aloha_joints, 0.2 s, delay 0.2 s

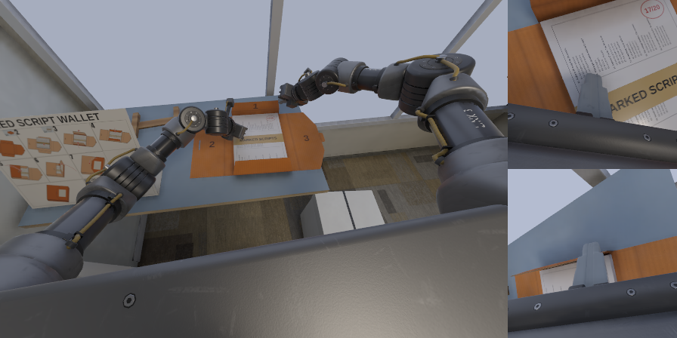R joints 82 32 -107 69 -26 -8 -41, 755 -236 78, 61 29 -74, -8 -90 -43, 0. L joints 51 5 -55 69 -45 -46 -113, 658 -42 28, 50 -37 -78, -61 -79 -1, 0. Torso joints 746. Base. Camera 112 -12 626, 51 -8 -86, -16 -99 0
[0.890, 0.085, -0.966, 1.204, -0.791, -0.799, -1.980, 0.00, 1.433, 0.557, -1.874, 1.208, -0.453, -0.133, -0.708, 0.00, 0.746, 0.000, 0.000, 0.000]

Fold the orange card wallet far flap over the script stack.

[0.888, 0.073, -0.975, 1.171, -0.777, -0.780, -1.994, 0.00, 1.396, 0.574, -1.891, 1.355, -0.414, -0.242, -0.670, 0.00, 0.745, 0.000, 0.000, 0.001]
